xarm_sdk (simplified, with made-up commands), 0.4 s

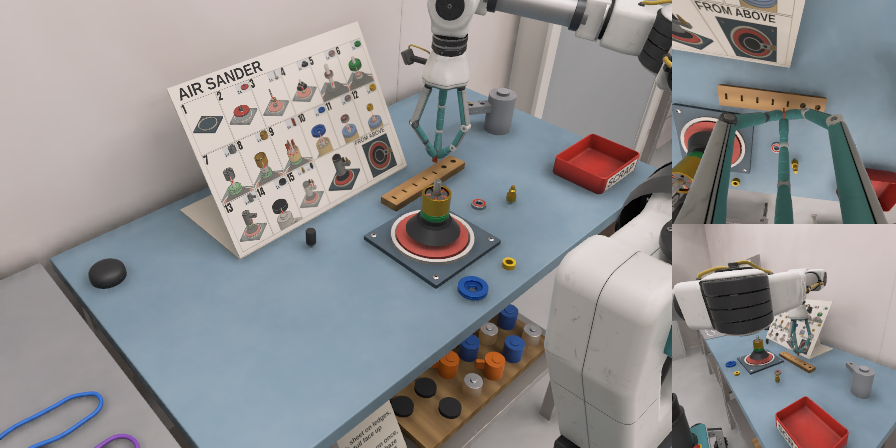R 568 -315 71, 0 0 -100, -33 -94 0, 1, tips 0 -8 199, 6 4 199, -5 3 199. Base. Camera -90 494 705, 60 -51 -62, -65 -76 -1
arm.set_servo_cartesian([568.5, -315.2, 70.9, -179.8, 0.0, -19.2])
arm.set_gripper_position(5)
arm.move_thumb(0.0, -7.6, 198.6)
arm.move_index(6.0, 3.6, 199.0)
arm.move_middle(-5.4, 2.9, 198.9)
base.move(0.0, 0.0, 0.0)

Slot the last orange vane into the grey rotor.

arm.set_servo_cartesian([542.1, -277.4, 124.0, -179.7, 0.0, 19.4])
arm.set_gripper_position(3)
arm.move_thumb(0.0, -4.8, 197.5)
arm.move_index(1.6, 1.0, 197.1)
arm.move_middle(-1.1, 0.6, 197.1)
